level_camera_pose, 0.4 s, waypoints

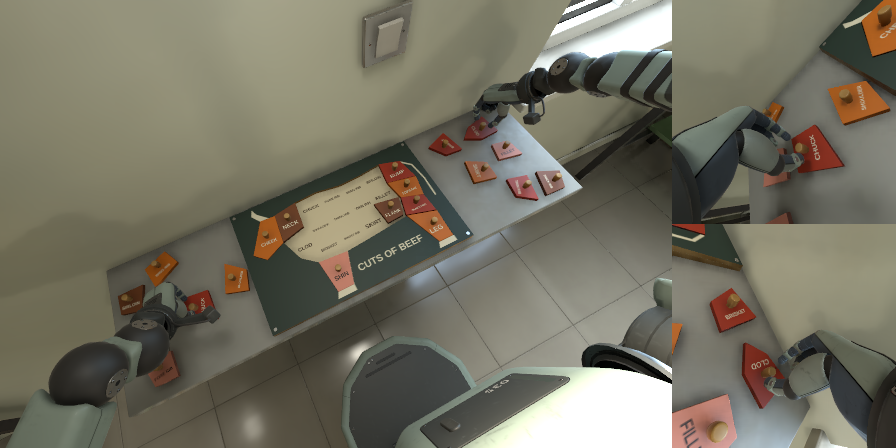R 337 610 555, 0 100 -1, -73 0 68, 14, tips 13 21 105, 12 59 105, 6 37 62, -9 34 55. L -334 599 105, 1 100 0, 58 0 -81, 14, tips 12 -21 105, 12 -58 106, 6 -37 63, -8 -34 55. Base. Camera 649, -6 91 42, 100 6 0
R584653389500600499427500568014t500500500i500500500m500500500r500500500 L417650276501600500558500419014t500500500i500500500m500500500r500500500 B500500500

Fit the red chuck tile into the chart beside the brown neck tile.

R584650389500600499450501587014i500499500
